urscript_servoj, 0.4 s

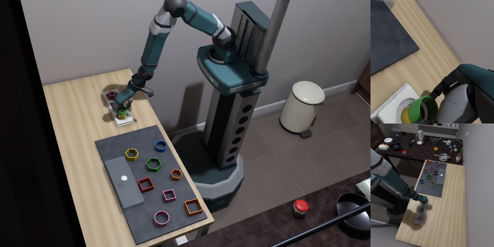R joints 4 46 121 -26 -11, 559 -24 866, 2 -12 -99, 100 9 1, 25, tips 15 18 124, 15 73 125, 7 43 69. Torso joints 721. Base. Camera 1026 1269 2287, -37 -57 -73, -89 43 12
servoj([0.0653, 0.8078, 2.1160, -0.4464, -0.1969])
rq_move(188)
set_thumb([0.015, 0.018, 0.124])
set_index([0.015, 0.073, 0.125])
set_middle([0.007, 0.043, 0.069])
set_torso([0.721])
set_base([0.000, 0.000, 0.0000])

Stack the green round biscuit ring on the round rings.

servoj([0.0671, 0.8225, 2.1057, -0.4426, -0.1997])
rq_move(227)
set_thumb([0.015, 0.022, 0.124])
set_index([0.016, 0.069, 0.125])
set_middle([0.007, 0.043, 0.070])
set_base([0.000, 0.000, -0.0004])
